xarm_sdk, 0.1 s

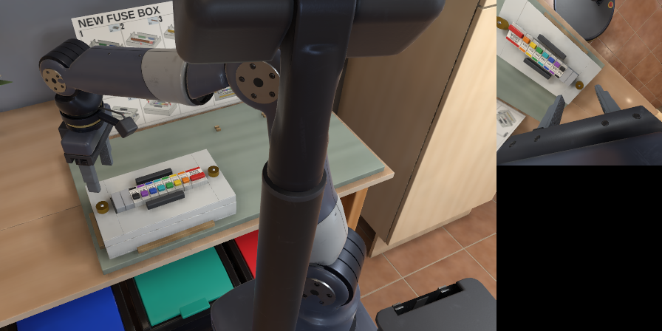R 367 312 193, 0 -1 -100, -89 46 0, 60. Camera -290 292 806, 66 -28 -70, -36 -93 3
arm.set_servo_cartesian([366.9, 312.1, 193.2, -180.0, -0.3, -117.4])
arm.set_gripper_position(467)

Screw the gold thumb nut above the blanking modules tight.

finish()
